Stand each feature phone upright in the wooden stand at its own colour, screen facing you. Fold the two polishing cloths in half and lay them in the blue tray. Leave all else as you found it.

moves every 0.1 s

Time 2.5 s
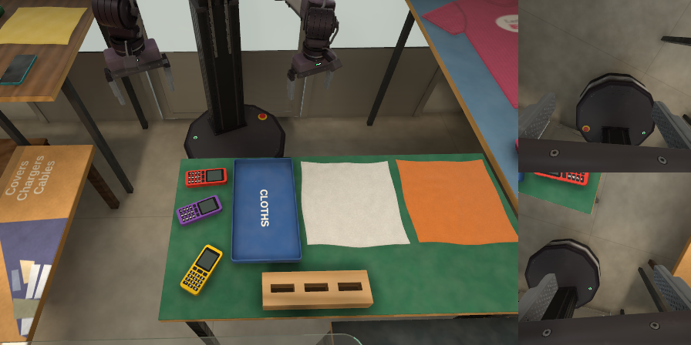C555 R431641406500600500408500461110e381525437 L537669440500600500408500461110e521632526

R500499501 L500499501
R500497501 L500497501
R500491502e502492499 L501492501e501492498
R501484502e502484498 L501484501e501483499
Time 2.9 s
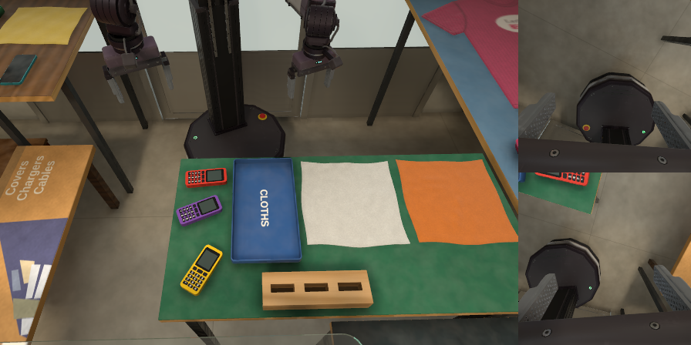C555 R431638405500600500408500461110e381524438 L537667440500600500408500461110e521631526

R501477502e502479498 L501478502e500478498
R500473502e501477501 L500474502e499478497
R500474502e501477501 L500474501e500479497
R500478501e502479499 L500478501e501480498
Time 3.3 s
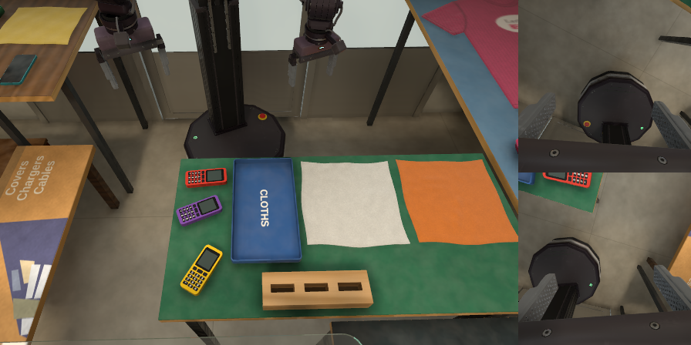C555 R431628406500600500408500461110e380514438 L537656440500600500408500461110e521621526

R501480501e502481498 L501481501e501480499
R501480501e502481498 L501480501e501480498
R500479502e502480499 L501479501e501480498
R500479502e502480499 L500480501e500480498
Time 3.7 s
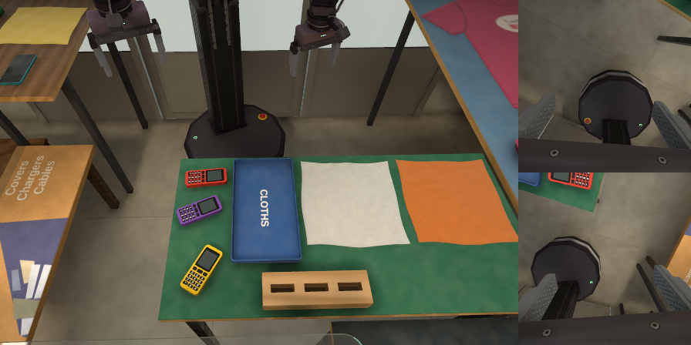C555 R431619406500600500408500461110e380505438 L537647440500600500408500461110e521612526

R501480502e502481498 L500481502e500480498
R501483501e503482496 L500484502e502480500
R500490501e504487495 L501490501e503484500
L501497501
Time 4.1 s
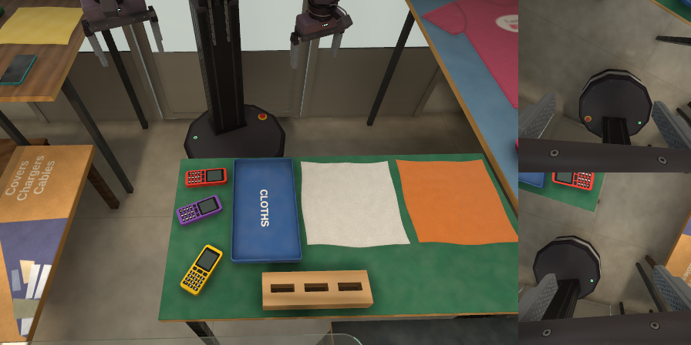C555 R431613406500600500408500461110e381498437 L537642440500600500408500461110e521604526

hold
hold
hold
hold
B501501499
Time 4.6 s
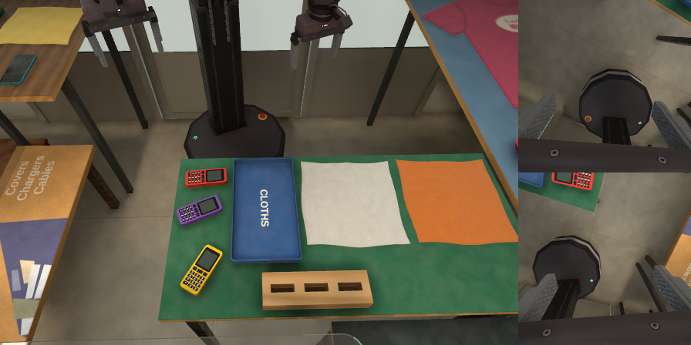C555 R431613406500600500408500461110e381498437 L537642440500600500408500461110e521604526

B505503498
B510506495
B515508492
B520511489
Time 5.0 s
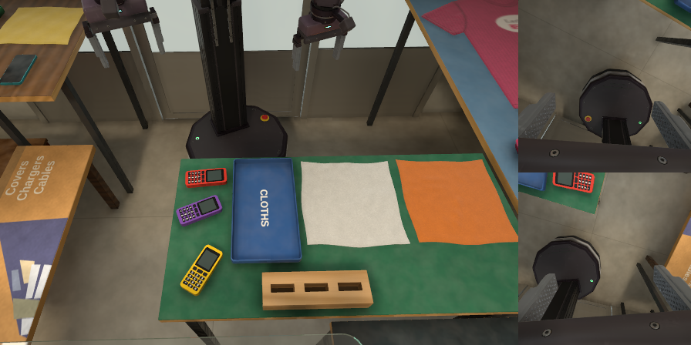C555 R432613404500600500407500462110e383498436 L539642436500600500407500462110e525604523

B525514487
B529517484
B533519482
B537522480
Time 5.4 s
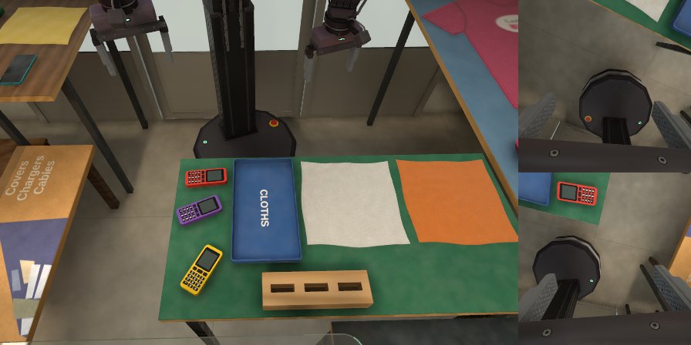C555 R438613397500600500406500467110e390498431 L546642424500600500406500467110e536604511

B541523478
B544525476
B547526475
B550528473
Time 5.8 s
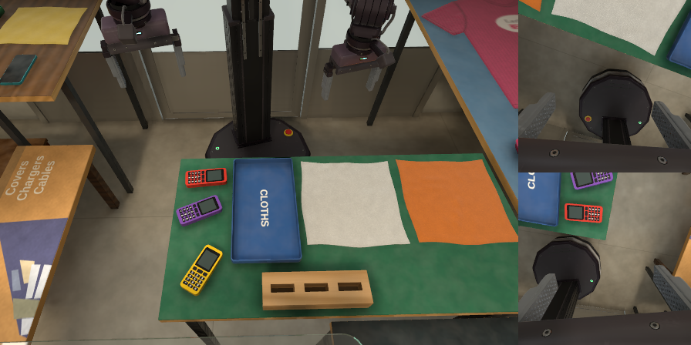C555 R445613387500600500404500473110e401498423 L555642408500600500404500473110e552604493

B552529472
B552529471
B553530471
B554530471
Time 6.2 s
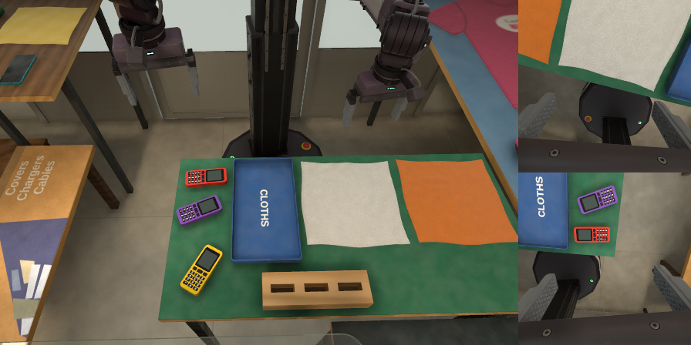C555 R455613371500600500402500482110e413498413 L565642381500600500402500482110e569604469

B554530471
B554530471
B553529472
B551528473
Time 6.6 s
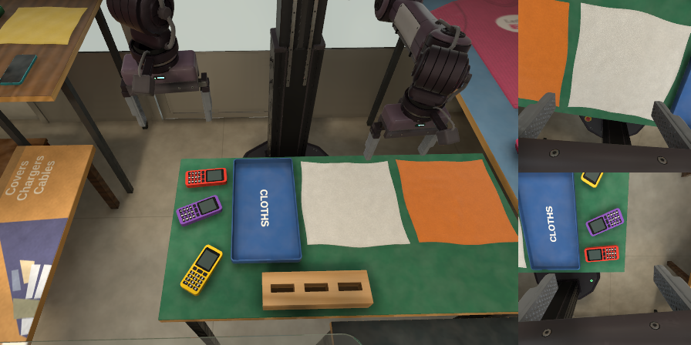C555 R462613356500600500400500491110e424498402 L573642356500600500400500491110e585604443

B548527474
B546527475
B544525476
B541523478
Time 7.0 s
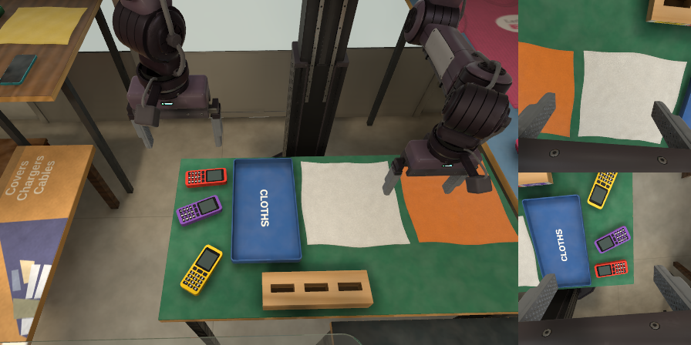C555 R467613343500600500400500499110e432498391 L578642334500600500400500499110e596604420

B537520480
B532519482
B528516484
B524514487
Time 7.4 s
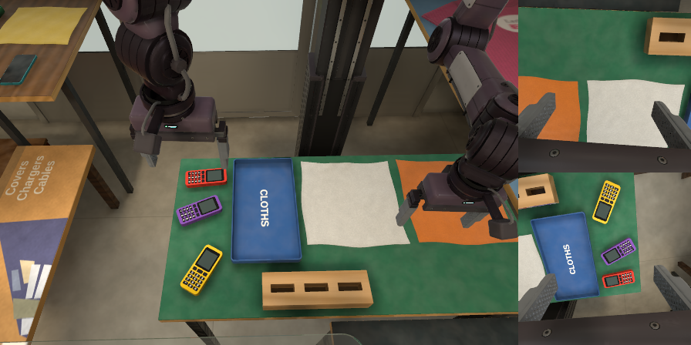C555 R470613333500600500400500504110e438498383 L580642319500600500400500504110e604604403

B519511490
B514508493
B509505495
hold
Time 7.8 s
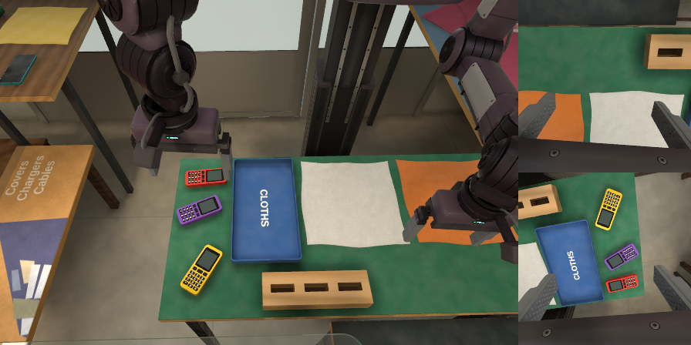C555 R471613328500600500400500507110e441498379 L581642311500600500400500507110e606604395

hold
hold
hold
hold
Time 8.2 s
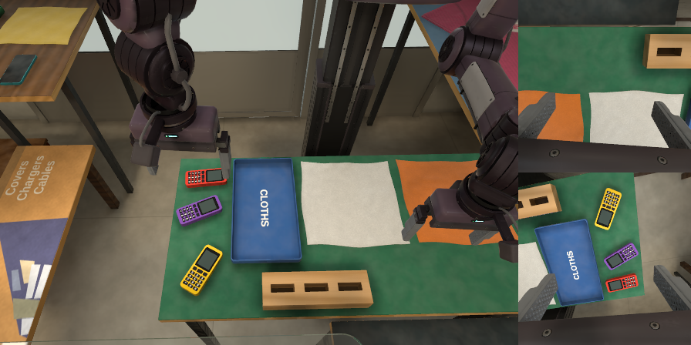C555 R471613328500600500400500507110e441498379 L581641311500600500400500507110e606604395

hold
R503502503499497500460 L501500501498499500500
R504505507497494501460 L501499503496498499500
R505510513494489501460 L501497505492497498500
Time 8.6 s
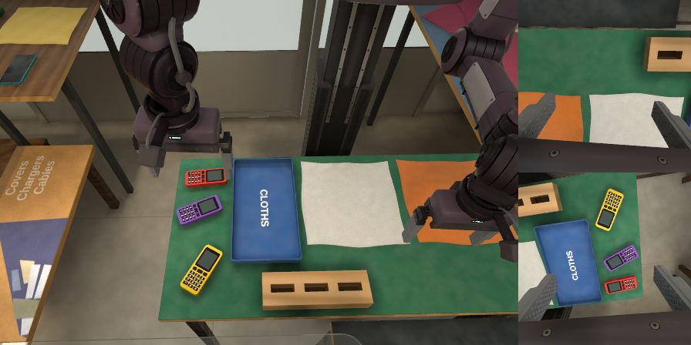C555 R472615329500600498400500502110e440498380 L581642310501600497400501505110e608604396

R508515518492484501500 L501496506489496498500
R510521522489478501461 L501496507486496498500
R512525524487474500500 L502497507485497497500
R514525525487474499500e485521529 L502497507486500497500
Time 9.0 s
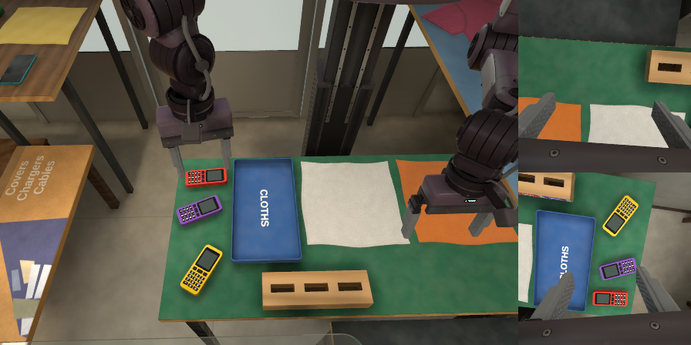C555 R476624338502599483404497471070e434505388 L581640313506597478400506499110e626604399

R515524525488475498500e491514523 L502496506487502498500
R515525525489474497500e495507515 L502495506488504499500
R514526526490473496500 L502495506489505500500
R511529529494471497500 L502495507489508500500
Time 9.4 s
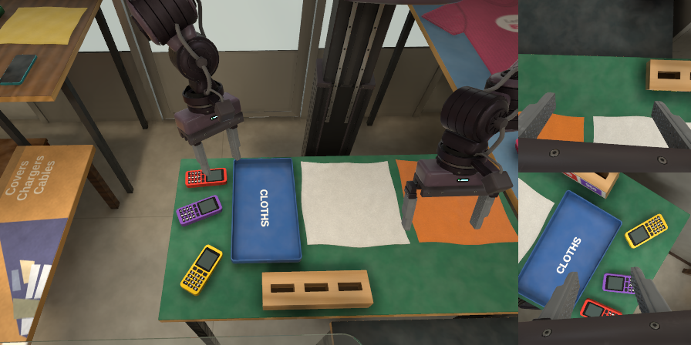C555 R482635348516594470422493438058e432510396 L582638316506591460400508503110e648598394

R507532532498470500500 L502494508488511500500
R503534532503471505500 L502494509489513502500
R499534530506474509500 L503495508492514502500
R495529525507479511500 L503496508494513502500
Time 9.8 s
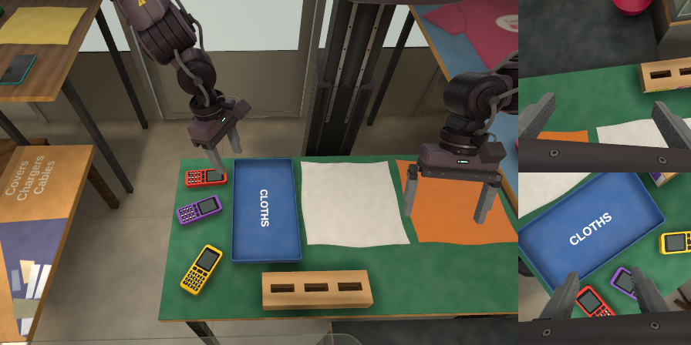C555 R483650361521596482455493411058e429525401 L582636319496584446402509520110e669579379

R490524521507483513500 L502497508495512502500
R487525520507483517500 L502497508496513503500e517466486
R486528520507482520500 L502497509496516503500
R487530520506481522500 L503495510495520504500
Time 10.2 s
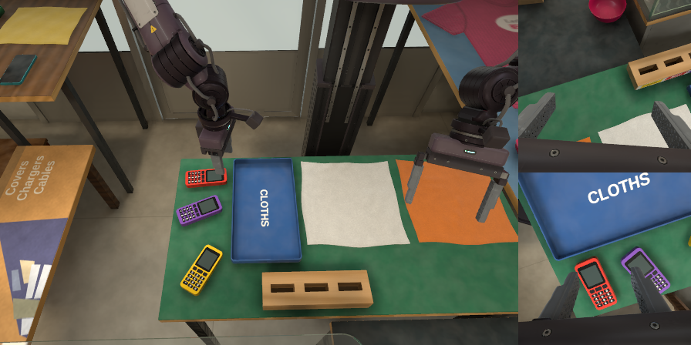C555 R478662370500600495482496402058e432550419 L583634322481579442408507539110e678564373

R487531518505481523500 L503494511496524505500
R489529514503485520500 L503494512497527506500
R491525511501489515500 L504494512498528506500
R494519507501492509500 L503494511500526505500
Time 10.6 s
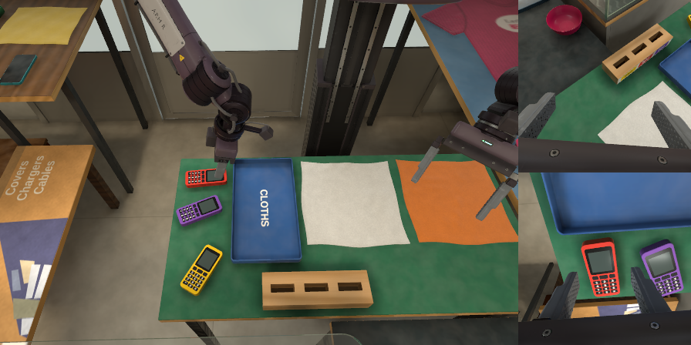C555 R473675376473596498506499400058e439564422 L585632326454574451430503571110e686550380

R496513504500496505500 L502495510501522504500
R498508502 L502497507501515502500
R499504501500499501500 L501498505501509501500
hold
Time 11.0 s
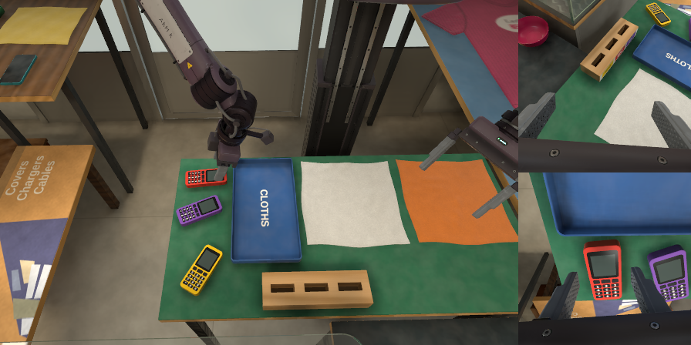C555 R472679377468595497510500401058e440567421 L586631329442573464448500585110e688544382

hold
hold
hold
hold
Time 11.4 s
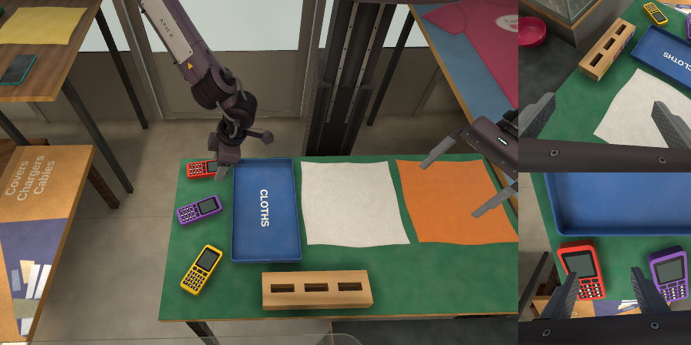C555 R472680377468595497511501401058e440567421 L585631329441573466449500586110e688544382

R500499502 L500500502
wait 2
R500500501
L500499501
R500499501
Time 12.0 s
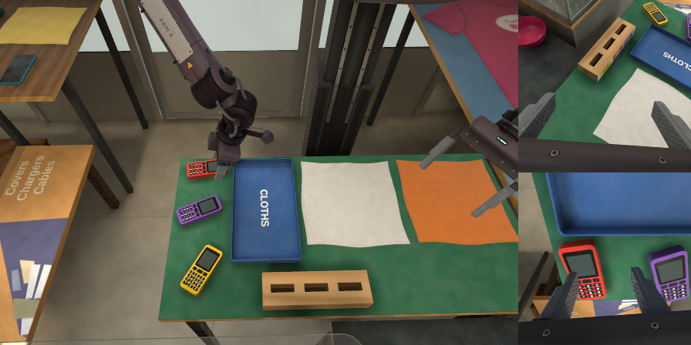C555 R472680378468595497511501401058e440566421 L585631330441573466449500586110e688544382

R499493502500498501500
R498488505501496502500
R498489515500496501500
R498494523499497499500
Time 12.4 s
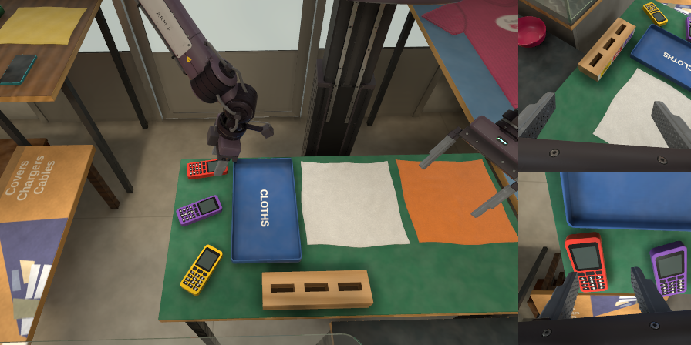C555 R471676380467594496515501401058e437562420 L585631329441573465449500586110e688544382

R499504519
R500511510
R501509504
R501503501
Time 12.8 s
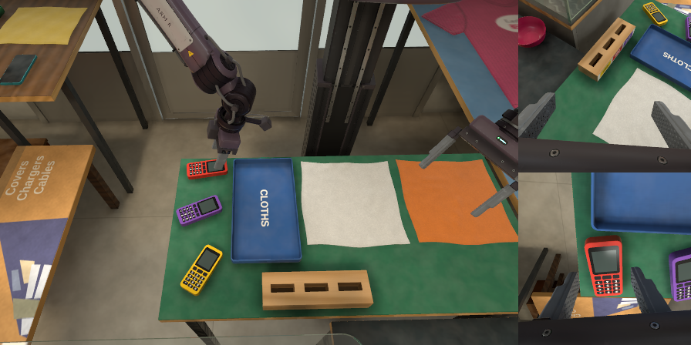C555 R471678386468595495516501401058e436560420 L585630330441573465449500586110e688544382

hold
R500499500500499500500
hold
R500500501
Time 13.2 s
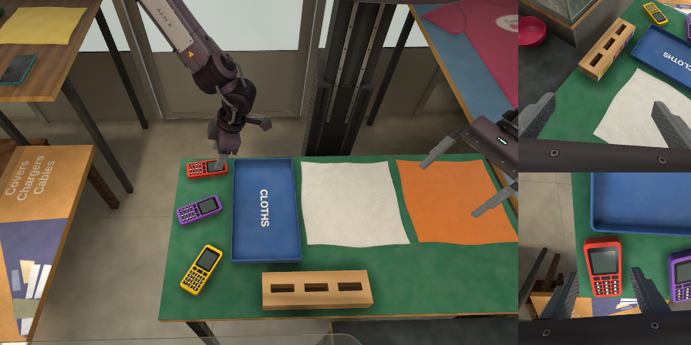C555 R471679385468595495517501401058e436560420 L585631329441573465449500586110e688544382

R500501501
R500506501499500499500
R500512502
R500519502
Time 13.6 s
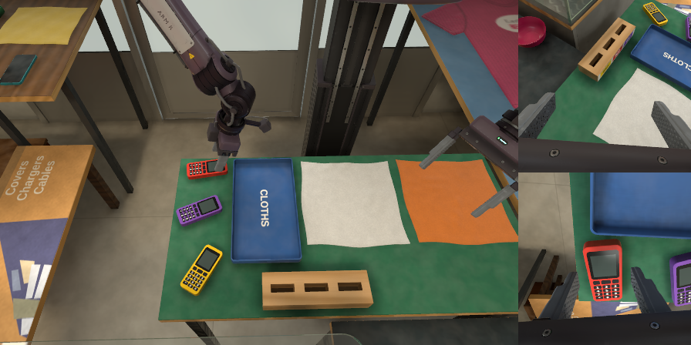C555 R471682386469595494517500401058e437562420 L585631330441573465449500586110e688544382

R501522501
R500518501
R500511501500500500478
R501505501
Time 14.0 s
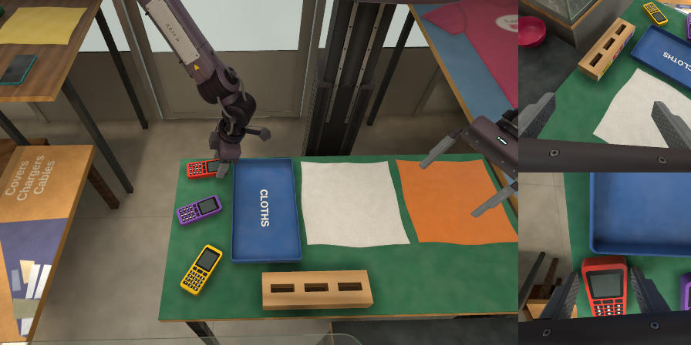C555 R471689386469595494517500401058e440567420 L585630330441573465449500586110e688544382

hold
hold
hold
hold
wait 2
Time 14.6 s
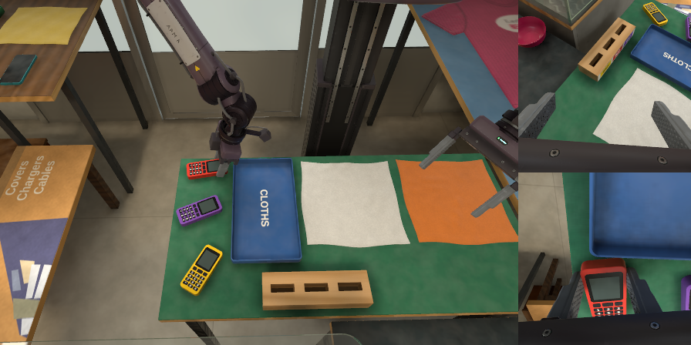C555 R471690386469595494517500401047e440568420 L585631330441573465449500586110e688544382

R500494501
R500487500
R503478497499503498500
R509472493499506495500
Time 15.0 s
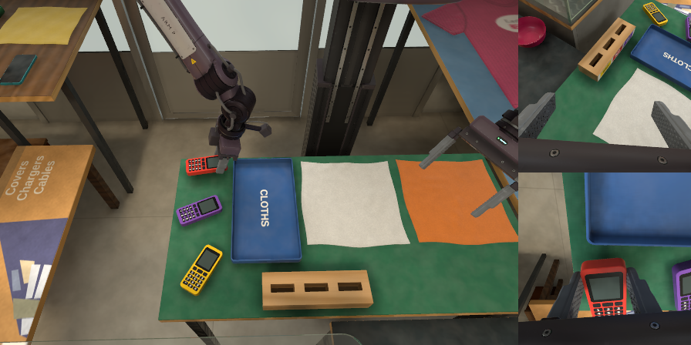C555 R472683385471595494514499401047e438564420 L585630330441573465449500586110e688544382

R519474484498512489500
R528480475496519483500
R532484471494522481500
R533485469492522481500
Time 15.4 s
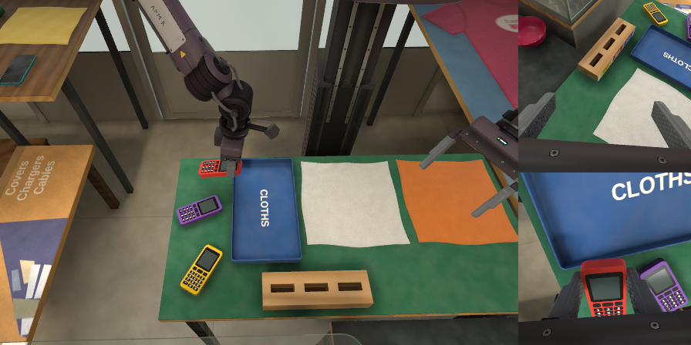C555 R484674373493599492485491402047e437561421 L585631329441573466449500586110e688544382

R534486466489521481500
R534487465488521481500
R533487464488521481500
R531486462488521482500
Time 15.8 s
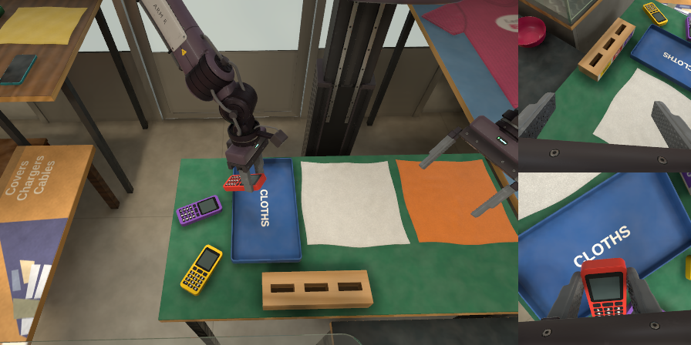C555 R499669357516595473451484414047e439563423 L585630330441573465449500586110e688544382

R531485460487521482500
R530486460486521483500
R528486460485521483500
R527485460485521483500
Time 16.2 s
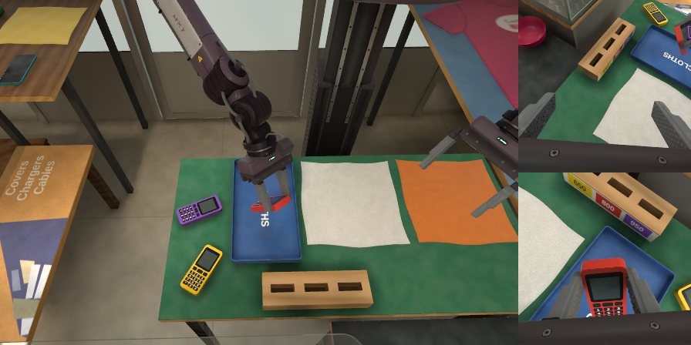C555 R511662339527581448423486438047e446572429 L585631330441573466449500586110e688544382

R526485460484520484500
R524486459483520486500
R523487459483521487500
R522487459482521488500
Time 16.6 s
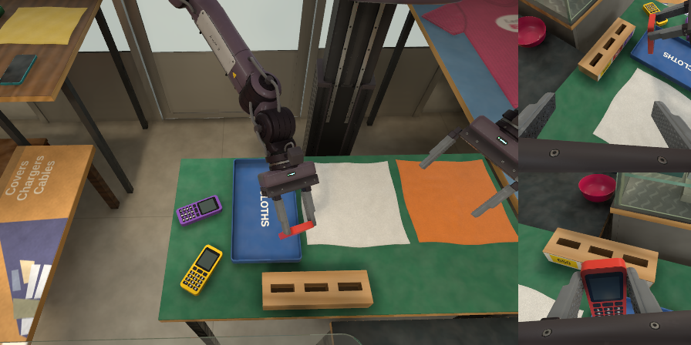C555 R522657320522558422405493468047e462586433 L585631330441573465449500586110e688544382

R521490460481520490500
R518493461482519492500
R514497465486515495500
R511501471490511497500
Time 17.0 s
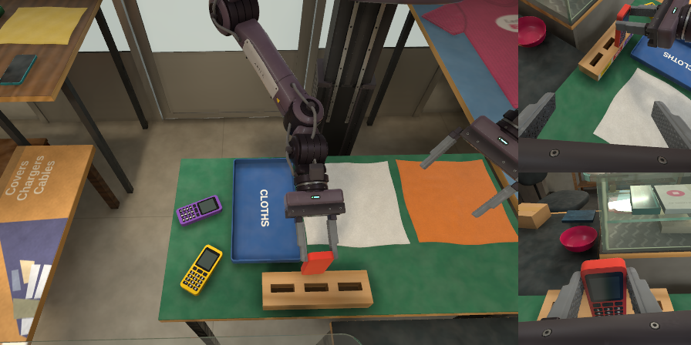C555 R529654304505536407400499494047e486599428 L586631329441573465449499586110e688544382

R506504480494506498500
R503504489497502499500
R500502497
hold
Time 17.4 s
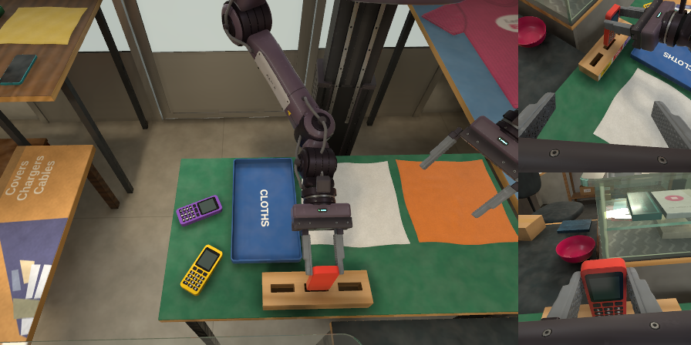C555 R530656299502532405400500498047e493602423 L586631329441573465449500586110e688544382

R499500502
hold
hold
R499503501500501499500
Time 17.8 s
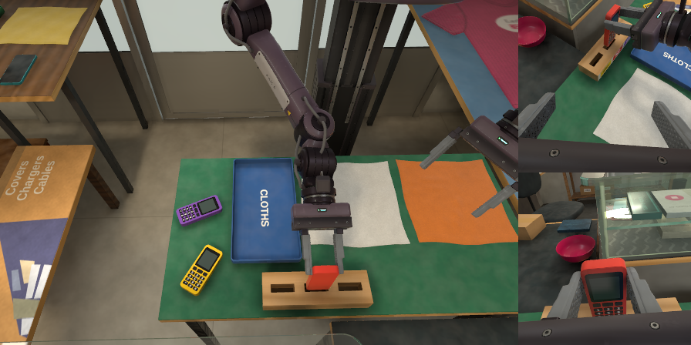C555 R530656299502532405400500498047e493602423 L586631330441573466449499586110e688544382

R499508502
R499510503
R499511502
R499513501
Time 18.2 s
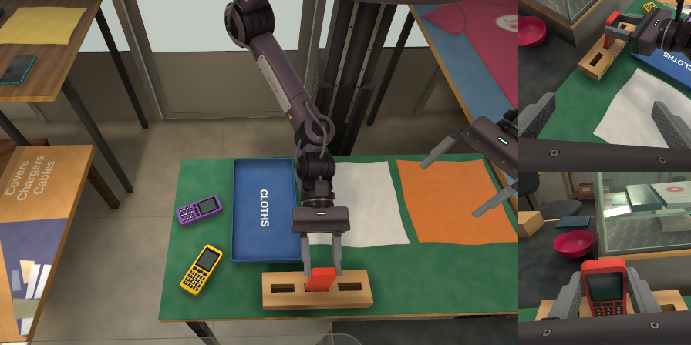C555 R530661300501532405400500499047e494602422 L586631330441573465449500586110e688544382

R499514501
R499512501
R500508501
R500503501
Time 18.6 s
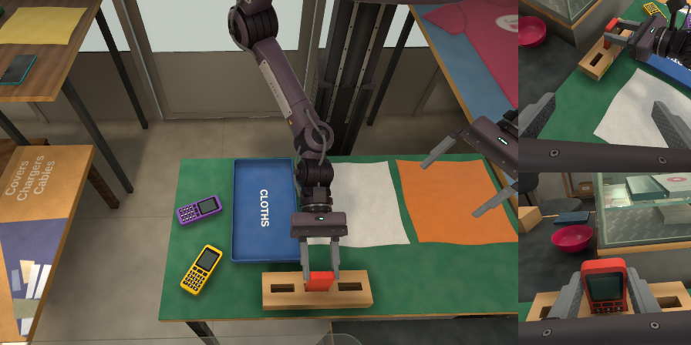C555 R530666299501532405400500499047e496603420 L586631329441573465449500586110e688544382

hold
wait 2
R499501501500499500511
hold
hold
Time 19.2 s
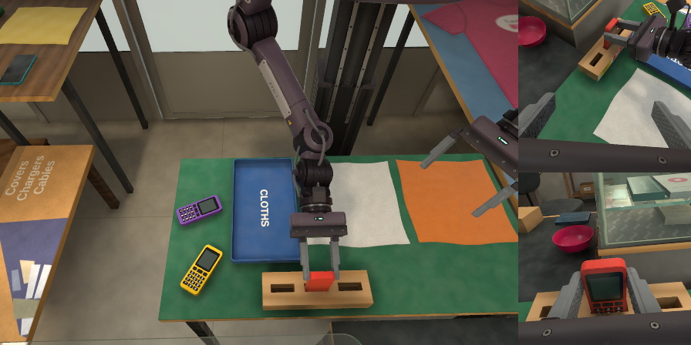C555 R530666299502532405400500498047e496603420 L586631330441573465449500586110e688544382

hold
R499499502
R499497507
R499495513
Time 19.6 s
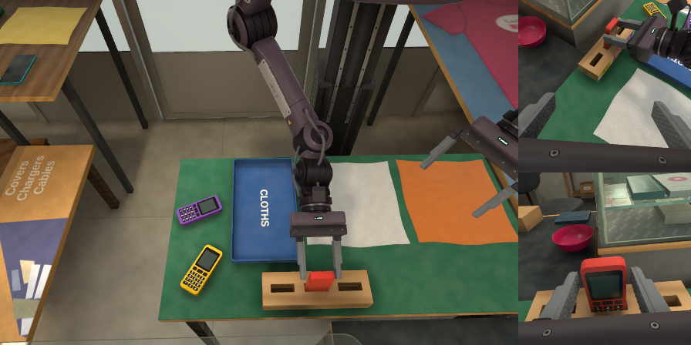C555 R530666300502532405400500498058e495603421 L586631329441573466449499586110e688544382

R495494522502497501500
R490495529505492503500e467489519
R482500529509485506500e449483514
R474505525513480510500e439477504
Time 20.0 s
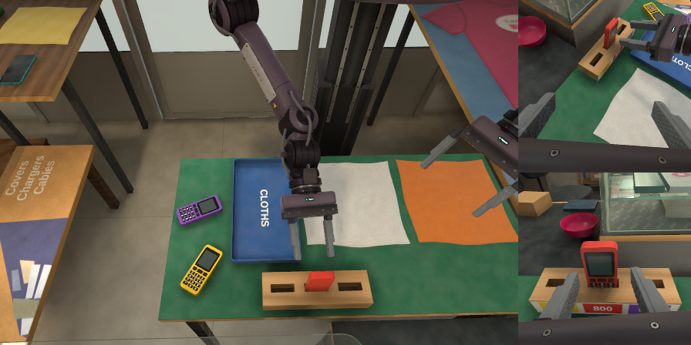C555 R526665311512540409401496486058e482598429 L586630330440573465449500586110e688544382

R470509522514477513500
R469510520513476515500
R468510519512476516500
R468509520511476517500
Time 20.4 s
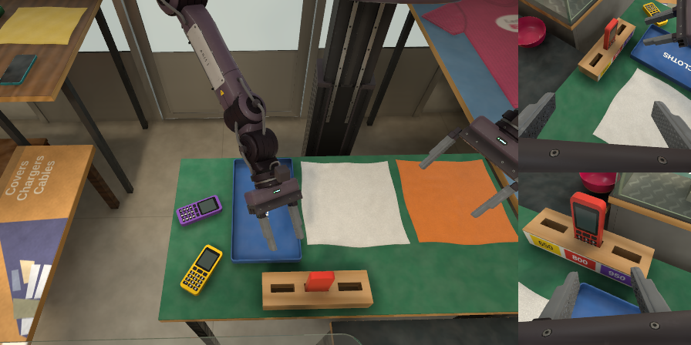C555 R513669321529562427415482450058e457585425 L585631329441573466449500586110e688544382

R468508521511476517500
R467508522511477518500
R468507522511477518500
R469506523512478518500
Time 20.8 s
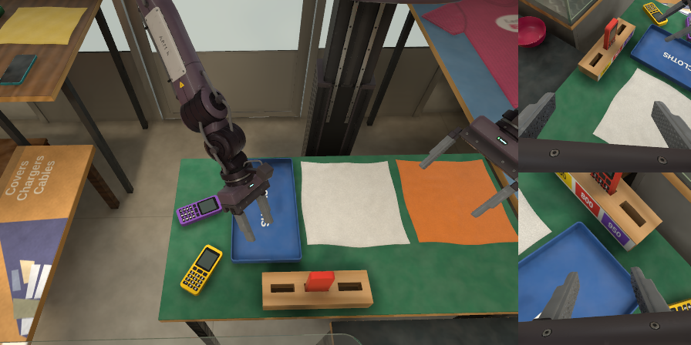C555 R500672329532579447440474424058e443573418 L585631330441573465449500586110e688544382

R470504523512479519500
R472503524512479520500
R474502523511479520500
R475500522511479520500
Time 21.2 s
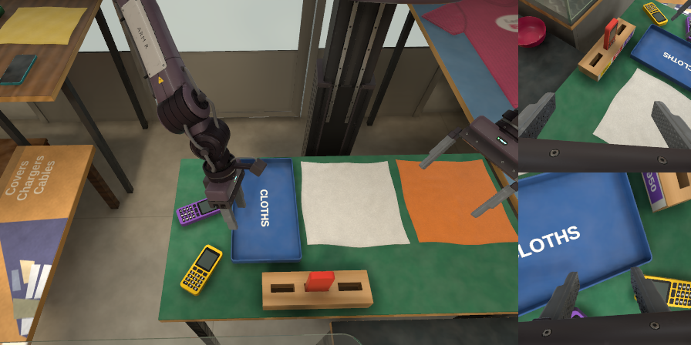C555 R486674340518595475481478404058e438566411 L585631330441573465449500586110e688544382

R476499522510480521500
R476500521508480522500
R477501519506480523500
R478502517505480522500
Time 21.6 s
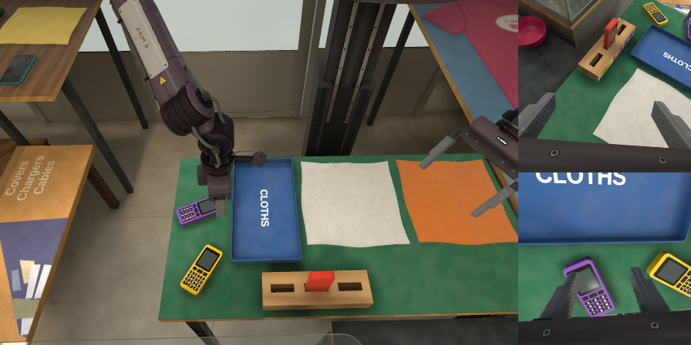C555 R475674349490599488517490402058e438566408 L585631330441573465449500586110e688544382

R481505515503482519500
R485507512501486516500
R490509508500491510500
R495509504500495505500
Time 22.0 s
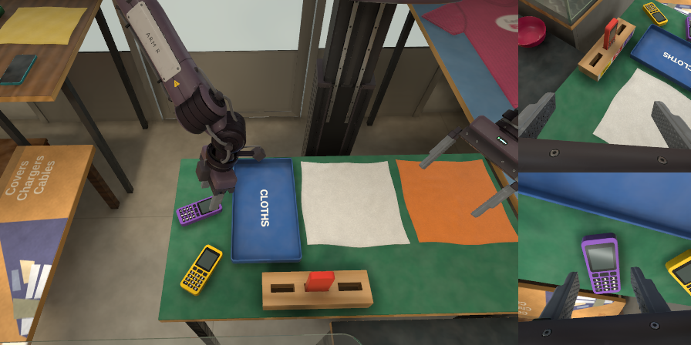C555 R468677354470595487539500408058e438567407 L585630330441573465449500586110e688544382

R498506502
hold
R501499501499500500500
R501499501
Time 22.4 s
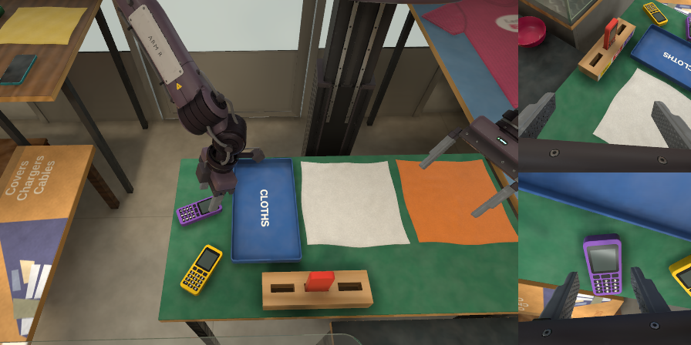C555 R468679354469594486541500409058e438567407 L585631329441573465449500586110e688544382

hold
R500501501
R500506501
R500512501
